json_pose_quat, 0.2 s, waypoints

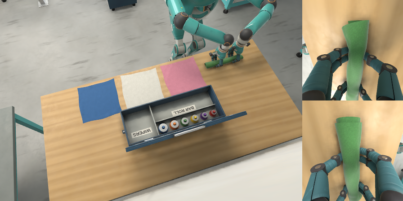R 580 -61 17, -1 -1 -100, -100 1 1, 33, tips 0 -28 146, 12 22 147, -12 22 146. L 578 66 18, 1 0 -100, 100 -1 1, 32, tips 0 33 146, 12 -16 147, -12 -16 147. Base. Camera 1204 -707 1180, -38 10 -92, 29 96 -2
{"right": {"position": [0.580, -0.061, 0.017], "rotation": [0.006, 0.704, -0.711, 0.001], "gripper": 0.033, "thumb": [0.000, -0.028, 0.146], "index": [0.012, 0.022, 0.147], "middle": [-0.012, 0.022, 0.146]}, "left": {"position": [0.578, 0.066, 0.018], "rotation": [0.001, 0.712, 0.702, 0.003], "gripper": 0.032, "thumb": [0.000, 0.033, 0.146], "index": [0.012, -0.016, 0.147], "middle": [-0.012, -0.016, 0.147]}, "base": [0.000, 0.000, 0.000]}

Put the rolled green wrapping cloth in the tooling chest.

{"right": {"position": [0.580, -0.061, 0.019], "rotation": [0.006, 0.704, -0.710, 0.001], "gripper": 0.018, "thumb": [0.000, -0.006, 0.138], "index": [0.012, 0.005, 0.141], "middle": [-0.012, 0.006, 0.141]}, "left": {"position": [0.579, 0.066, 0.020], "rotation": [0.001, 0.712, 0.703, 0.004], "gripper": 0.018, "thumb": [0.000, 0.011, 0.140], "index": [0.012, 0.001, 0.140], "middle": [-0.012, 0.002, 0.140]}}
